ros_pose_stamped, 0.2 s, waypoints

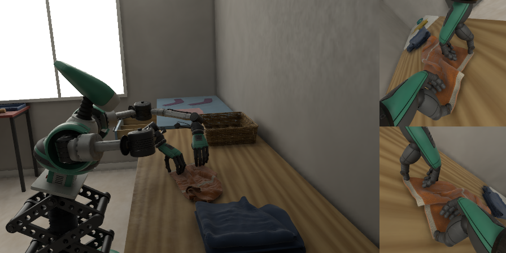R 509 -7 797, 0 -1 -100, 91 -42 1, 40, tips 14 19 124, 21 74 125, 4 75 125, -13 75 121, -27 77 109. L 621 82 799, 0 0 -100, 0 100 0, 39, tips 15 -20 124, 21 -74 125, 4 -74 125, -12 -75 122, -28 -77 109. Base. Camera 475 -1582 1393, 7 97 -24, 100 -8 -4
right_pose: {position: {x: 0.5087, y: -0.0065, z: 0.7970}, orientation: {x: 0.842, y: 0.539, z: -0.001, w: 0.005}}
right_gripper: {position: 0.0403}
right_thumb: {thumb_x: 0.0145, thumb_y: 0.0189, thumb_z: 0.1243}
right_index: {index_x: 0.0211, index_y: 0.0738, index_z: 0.1251}
right_middle: {middle_x: 0.0041, middle_y: 0.0745, middle_z: 0.1250}
right_ring: {ring_x: -0.0127, ring_y: 0.0750, ring_z: 0.1214}
right_little: {little_x: -0.0275, little_y: 0.0767, little_z: 0.1094}
left_pose: {position: {x: 0.6213, y: 0.0823, z: 0.7987}, orientation: {x: 0.001, y: -1.000, z: 0.000, w: 0.001}}
left_gripper: {position: 0.0393}
left_thumb: {thumb_x: 0.0152, thumb_y: -0.0197, thumb_z: 0.1240}
left_index: {index_x: 0.0207, index_y: -0.0741, index_z: 0.1252}
left_middle: {middle_x: 0.0042, middle_y: -0.0739, middle_z: 0.1251}
left_ring: {ring_x: -0.0123, ring_y: -0.0751, ring_z: 0.1216}
left_little: {little_x: -0.0276, little_y: -0.0774, little_z: 0.1093}
base: {forward: 0.0000, left: 0.0000, turn_left: 0.000}

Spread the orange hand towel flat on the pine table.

right_pose: {position: {x: 0.5082, y: -0.0072, z: 0.7942}, orientation: {x: 0.842, y: 0.539, z: -0.001, w: 0.005}}
right_gripper: {position: 0.0402}
right_index: {index_x: 0.0205, index_y: 0.0735, index_z: 0.1250}
right_middle: {middle_x: 0.0040, middle_y: 0.0749, middle_z: 0.1250}
right_ring: {ring_x: -0.0126, ring_y: 0.0752, ring_z: 0.1211}
right_little: {little_x: -0.0272, little_y: 0.0764, little_z: 0.1088}
left_pose: {position: {x: 0.6215, y: 0.0822, z: 0.7951}, orientation: {x: 0.001, y: -1.000, z: 0.000, w: 0.001}}
left_gripper: {position: 0.0395}
left_thumb: {thumb_x: 0.0154, thumb_y: -0.0196, thumb_z: 0.1240}
left_index: {index_x: 0.0208, index_y: -0.0733, index_z: 0.1251}
left_ring: {ring_x: -0.0123, ring_y: -0.0749, ring_z: 0.1215}
left_little: {little_x: -0.0276, little_y: -0.0772, little_z: 0.1093}
base: {forward: 0.0000, left: -0.0001, turn_left: 0.000}
